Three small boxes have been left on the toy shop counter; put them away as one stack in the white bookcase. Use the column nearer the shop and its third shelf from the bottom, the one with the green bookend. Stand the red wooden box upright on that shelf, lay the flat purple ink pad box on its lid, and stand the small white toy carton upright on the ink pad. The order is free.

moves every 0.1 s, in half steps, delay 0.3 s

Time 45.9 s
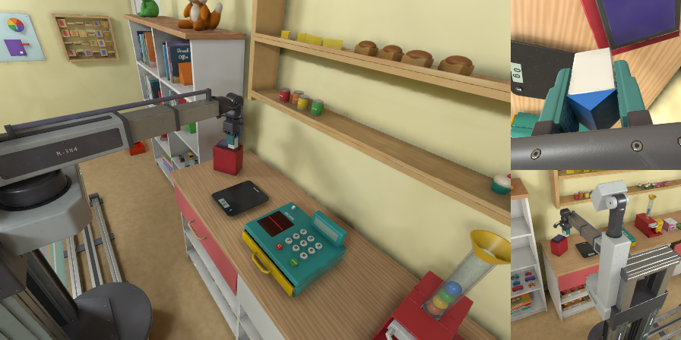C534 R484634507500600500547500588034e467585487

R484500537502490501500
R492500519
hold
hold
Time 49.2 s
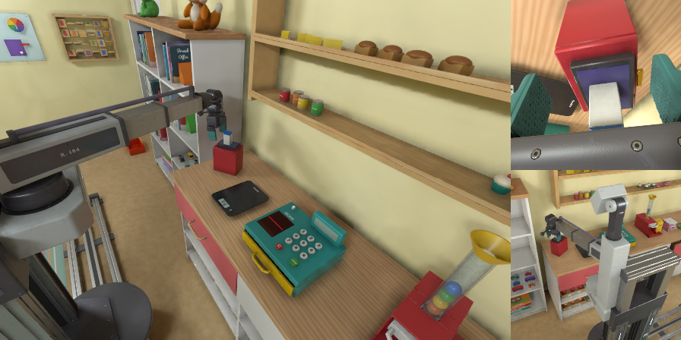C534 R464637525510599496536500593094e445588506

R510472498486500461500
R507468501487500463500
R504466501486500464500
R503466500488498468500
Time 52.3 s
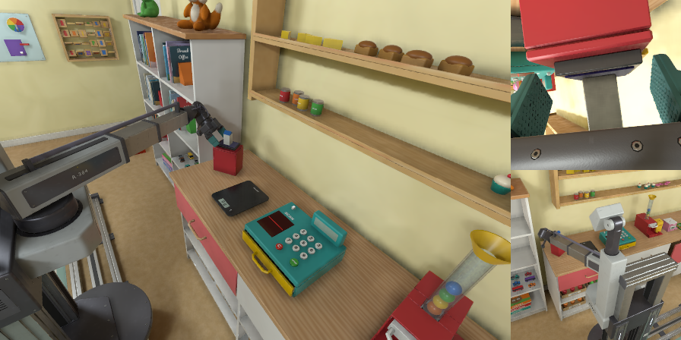C534 R470643523567570475535500594094e426609513

R500558500e503548500
R500552500e500548500
R500538500e496542502
Re496522502
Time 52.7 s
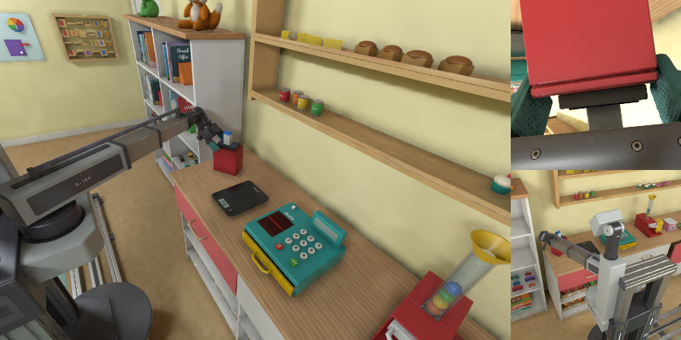C534 R470651523566570475535500594094e427617513

R500504500
hold
hold
hold
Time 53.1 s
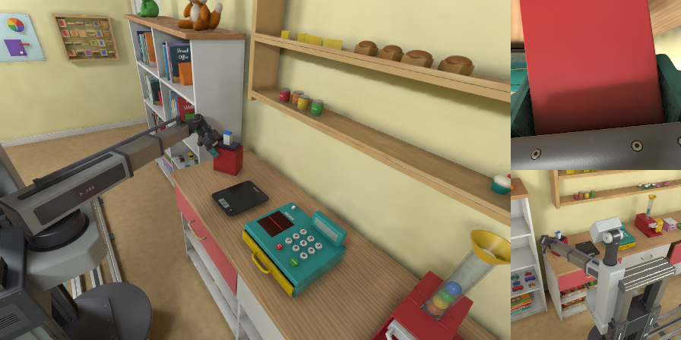C534 R470659523567570475535500594094e426625513

R500500500500500500492
hold
hold
hold
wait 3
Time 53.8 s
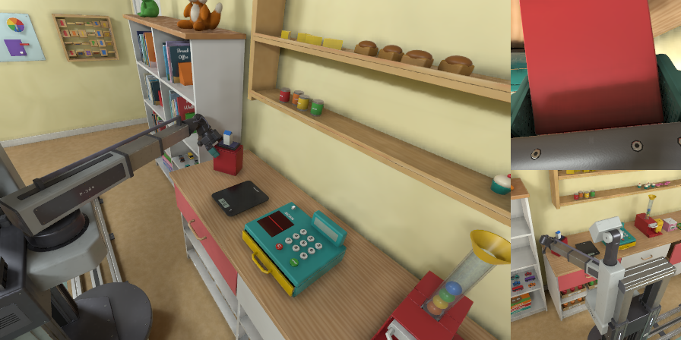C534 R470659523567570475535500594094e426624513

R500500500500500500495
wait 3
R500492500e499492502
R500482500e499484502
R500476500e499480502
R500484500500500497500
R499492502
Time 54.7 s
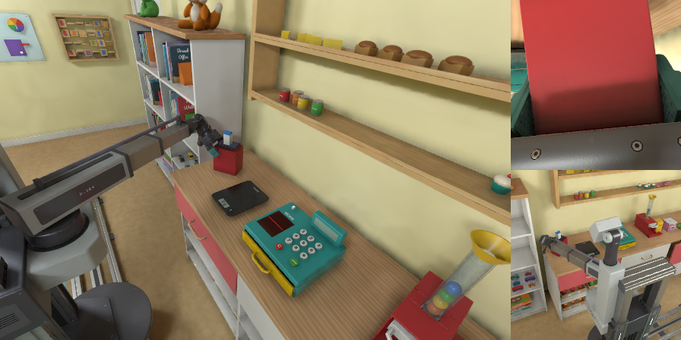C534 R470658523567570475535500594090e426624513

hold
R498496499
hold
hold
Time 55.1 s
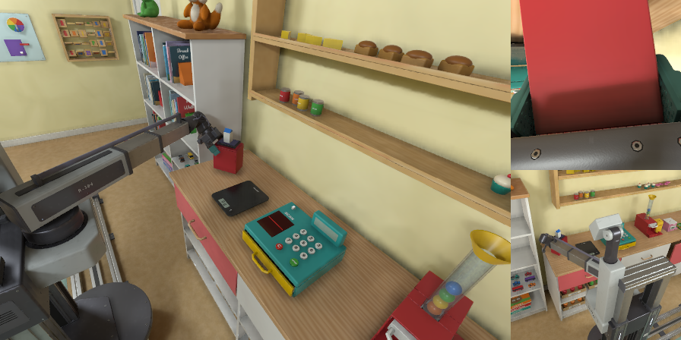C534 R470656523567570475535500594090e426621513

R487496500498498499500
R471498497498494499500
R454498495500488500500
R440498493501486498500
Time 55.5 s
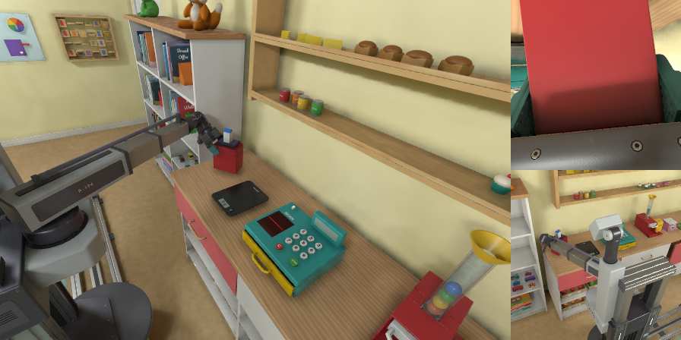C534 R470655523567570475535500594090e426621513

R424498493500484497500
R413498494498480499500
R405498495498476499500
R399496495500476500500
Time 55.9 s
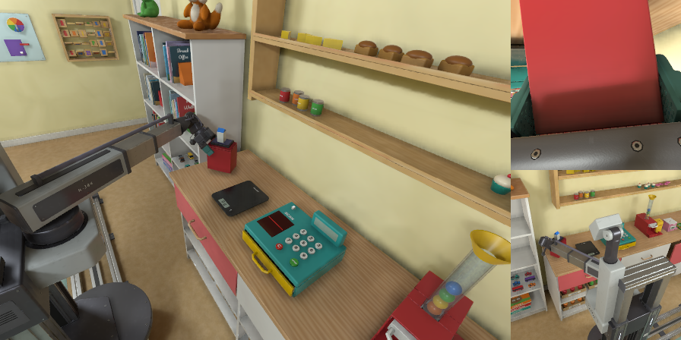C534 R460655522569570481527500596090e418621509

R398496497500476500500
R401498499500476500500
R402500504500476500500
R405500506500476500500
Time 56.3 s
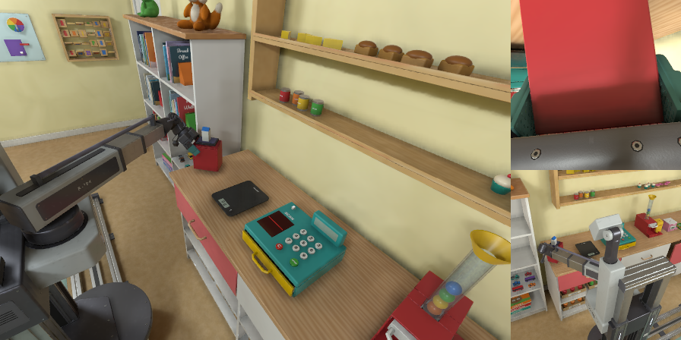C534 R443655521571570490513500599090e401621502

R409498512500474497500
R412498517500474497500
R415500522501476498500
R420500529500476500500
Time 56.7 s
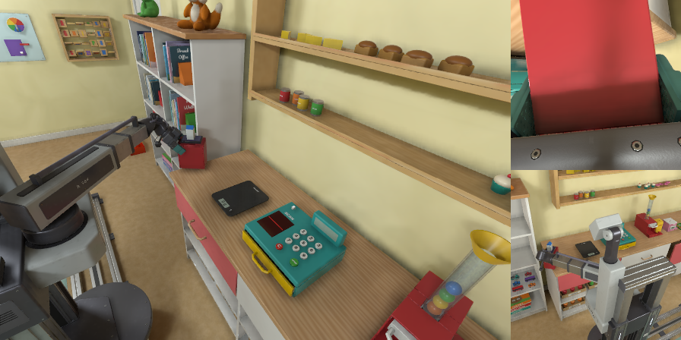C534 R423655522571570503496500600090e383621496

R428500538500476500500
R434498549500474500500
R445498561501474498500
R456498573501474498500
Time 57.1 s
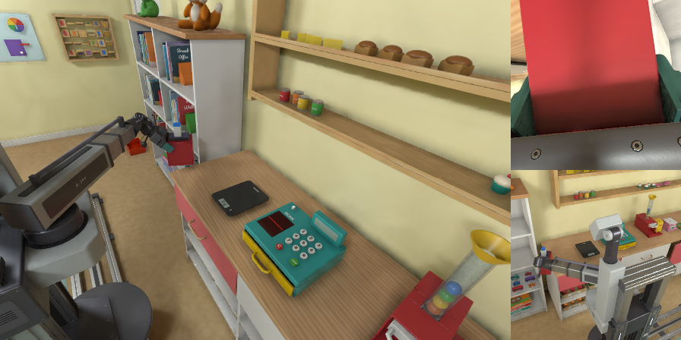C534 R404655527570570516476501597090e370621493

R472498589501476498500
R488498600501476498500
R513498608501478498500
R534498608501482498500
